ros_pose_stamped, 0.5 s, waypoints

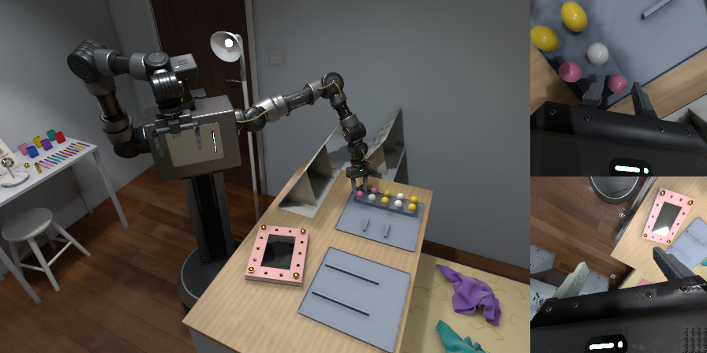R 384 -50 552, 0 0 -100, 0 100 0, 110. L 247 713 74, 29 1 -96, 4 -100 0, 46. Base. Camera 1364 -7 1100, -79 18 -59, 27 96 -6
right_pose: {position: {x: 0.3835, y: -0.0502, z: 0.5523}, orientation: {x: 0.000, y: -1.000, z: 0.000, w: 0.000}}
right_gripper: {position: 0.1100}
left_pose: {position: {x: 0.2471, y: 0.7129, z: 0.0744}, orientation: {x: -0.989, y: -0.021, z: -0.148, w: 0.001}}
left_gripper: {position: 0.0460}
base: {forward: 0.0000, left: 0.0000, turn_left: 0.000}

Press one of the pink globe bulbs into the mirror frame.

right_pose: {position: {x: 0.3837, y: -0.0502, z: 0.5522}, orientation: {x: 0.000, y: -1.000, z: 0.000, w: 0.000}}
left_pose: {position: {x: 0.2466, y: 0.7126, z: 0.0456}, orientation: {x: -0.989, y: -0.015, z: -0.147, w: 0.004}}
base: {forward: 0.0002, left: 0.0000, turn_left: 0.002}
